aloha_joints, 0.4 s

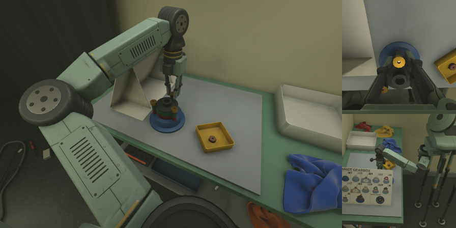R joints -72 108 71 98 69 105 -21, 674 161 128, 0 0 -100, -18 -98 0, 24. Torso joints 577. Base. Head 18 45. Camera 233 25 459, 67 22 -71, 31 -95 0
[-1.257, 1.876, 1.239, 1.704, 1.210, 1.836, -0.364, 0.20, 0.577, 0.000, 0.000, 0.000, 0.314, 0.786]

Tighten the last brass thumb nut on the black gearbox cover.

[-1.252, 1.862, 1.229, 1.709, 1.223, 1.851, 0.158, 0.33, 0.578, 0.000, 0.000, 0.000, 0.313, 0.786]
